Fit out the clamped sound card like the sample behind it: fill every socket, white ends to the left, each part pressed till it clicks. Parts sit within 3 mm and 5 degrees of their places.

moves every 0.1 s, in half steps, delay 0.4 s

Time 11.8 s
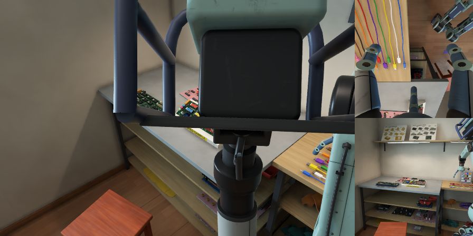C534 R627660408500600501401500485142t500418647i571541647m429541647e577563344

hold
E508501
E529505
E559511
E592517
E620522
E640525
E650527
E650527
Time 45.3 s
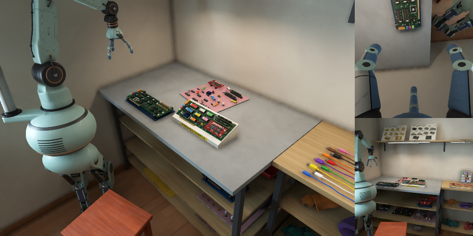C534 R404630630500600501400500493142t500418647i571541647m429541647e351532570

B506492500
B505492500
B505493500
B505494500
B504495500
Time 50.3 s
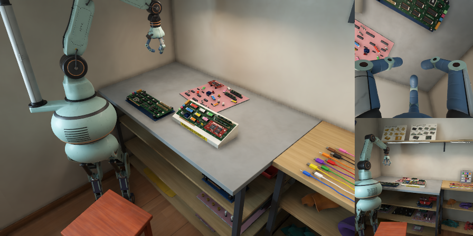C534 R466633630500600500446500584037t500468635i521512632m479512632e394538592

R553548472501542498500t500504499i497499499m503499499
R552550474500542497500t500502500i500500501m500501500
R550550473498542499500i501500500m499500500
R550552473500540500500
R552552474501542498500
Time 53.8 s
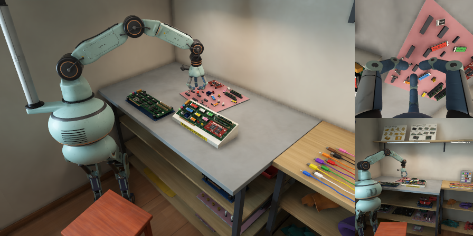C534 R519681597500600500585500553025t500479633i518510632m482510632e441583583

R527510575500582500500
R521512563500568500500
R512510537500542500500
R507504518500522500500
R502502507
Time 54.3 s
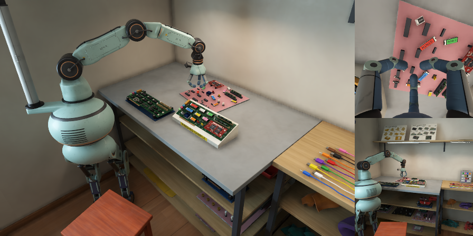C534 R523682606500600500598500521028t500477633i519511632m481511632e443588586

R500500503501502498500
hold
hold
hold
R499514504
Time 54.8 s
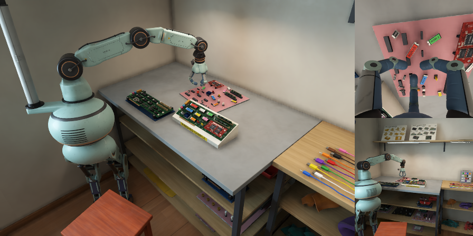C534 R525683613499600500600501492029t500477633i519511632m481511632e445599590

R497528508
R494540511500502500500
R494546511
R496546509
R497538508
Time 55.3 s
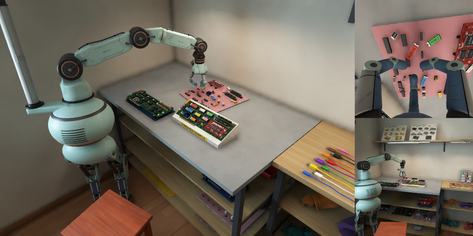C534 R525685614500600500600500492029t500477633i519511632m481511632e445599590

R498530503500502500500
R499518502
R500512500
R500510500
R500508500
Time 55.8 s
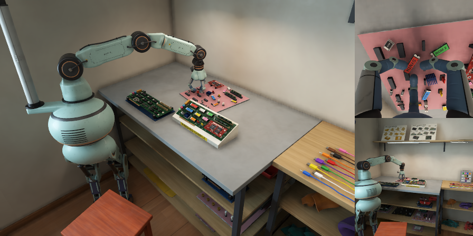C534 R524697617500600500600500490029t500477633i519511632m481511632e445605592

R500508500
R500508500
hold
hold
R502498501
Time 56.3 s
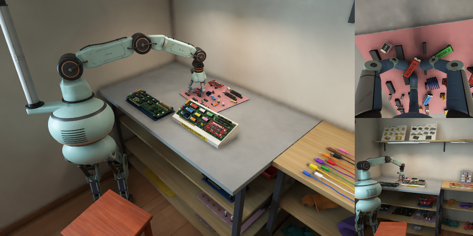C534 R524699617500600500599500490028t500478632i519511632m481511632e446607592

R500492500t500499502
R500492500
Rt500499500
Rt500500499
hold
Rt500506500i496498500m504498500
